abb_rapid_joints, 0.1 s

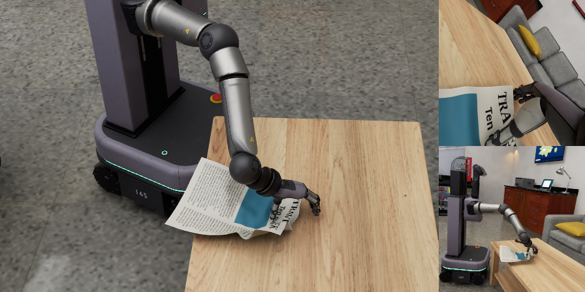R joints 102 12 -37 62 -85 64 57, 592 -330 444, 12 3 -99, 73 67 11, 81, tips 12 -14 102, 18 83 106, 3 82 106, -11 83 102. Torso joints 365. Camera 1109 -1379 1699, -42 61 -67, 85 53 -5
MoveAbsJ [101.9,11.5,-37.3,61.6,-84.8,63.5,57.3], vmax, fine, tool0;
g_MoveTo 80.6;
Set_thumb [12.1,-14.3,101.7];
Set_index [18.0,82.8,105.8];
Set_middle [3.5,82.2,105.5];
Set_ring [-10.8,82.6,101.9];
Set_torso [365.0];

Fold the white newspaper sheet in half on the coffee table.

MoveAbsJ [100.0,8.4,-40.0,58.5,-88.4,61.2,64.1], vmax, fine, tool0;
Set_thumb [14.2,-15.6,100.8];
Set_index [17.9,83.0,105.8];
Set_middle [3.6,82.4,105.5];
Set_ring [-10.8,82.4,102.0];
